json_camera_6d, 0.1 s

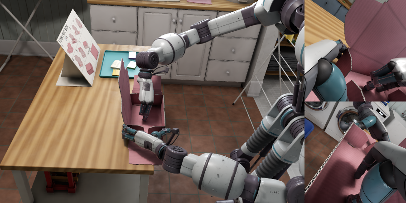R -36 57 1417, -14 79 60, -2 60 -80, 25, tips 20 27 153, 22 89 155, 9 54 93. L -22 115 1310, 4 -33 94, 100 4 -3, 119, tips 18 36 137, 30 -155 134, 6 -150 140. Base. Camera 1772, 6 -79 -61
{"right": {"position": [-0.036, 0.057, 1.417], "rotation": [0.990, 0.124, 0.073, -0.017, 0.601, -0.799], "gripper": 0.025, "thumb": [0.020, 0.027, 0.153], "index": [0.022, 0.089, 0.155], "middle": [0.009, 0.054, 0.093]}, "left": {"position": [-0.022, 0.115, 1.310], "rotation": [0.032, -0.942, -0.334, 0.999, 0.045, -0.030], "gripper": 0.119, "thumb": [0.018, 0.036, 0.137], "index": [0.030, -0.155, 0.134], "middle": [0.006, -0.150, 0.140]}, "base": [0.000, 0.000, 0.000]}

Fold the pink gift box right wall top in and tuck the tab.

{"right": {"position": [-0.037, 0.068, 1.426], "rotation": [0.990, 0.123, 0.069, -0.020, 0.609, -0.793], "gripper": 0.022, "thumb": [0.022, 0.032, 0.152], "index": [0.021, 0.094, 0.156], "middle": [0.009, 0.054, 0.093]}, "left": {"position": [-0.027, 0.115, 1.310], "rotation": [0.017, -0.943, -0.332, 0.999, 0.028, -0.026], "gripper": 0.119, "thumb": [0.023, 0.034, 0.138], "index": [0.029, -0.155, 0.134], "middle": [0.006, -0.150, 0.140]}, "base": [0.000, 0.000, 0.000]}
